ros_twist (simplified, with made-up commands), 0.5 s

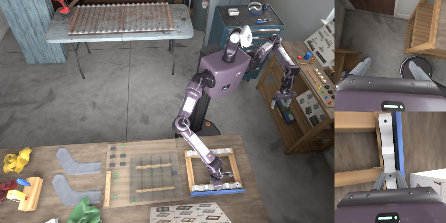R 592 -347 62, 27 13 -96, 89 -41 19, 31. L 357 385 198, 35 -13 -93, -34 -94 0, 110. Base. Camera 734 -823 1404, -50 29 -82, 48 88 2

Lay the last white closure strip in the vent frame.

right_twist: {linear: {x: -0.003, y: 0.002, z: -0.009}, angular: {x: -0.04, y: 0.01, z: 0.00}}
right_gripper: {position: 0.000}
left_twist: {linear: {x: 0.000, y: 0.000, z: 0.000}, angular: {x: 0.00, y: 0.00, z: 0.00}}
left_gripper: {position: 0.110}
cmd_vel: {linear: {x: 0.000, y: 0.000}, angular: {z: 0.000}}
